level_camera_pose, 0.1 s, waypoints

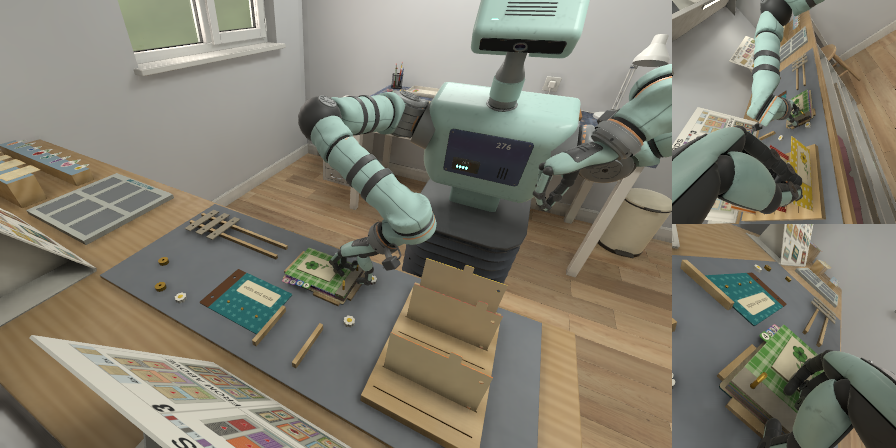R 39 500 493, -5 99 -10, -87 0 49, 17, tips 14 19 91, 14 60 92, 5 37 59. L 367 293 478, 0 100 0, 100 0 6, 0, tips 12 -34 104, 18 -42 105, 4 -41 105. Base. Camera 1345, 1 58 81, 100 -2 0
R510625373495599490413500549017t500500500i500500500m500500500 L592573369500600500600500506000t500500500i500500500m500500500 B500500500

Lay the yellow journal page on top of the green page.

R510625373495599491413500549018t500500499i500501500m500500503 L592573369500600500600500507000t501496499i500504499m500501500
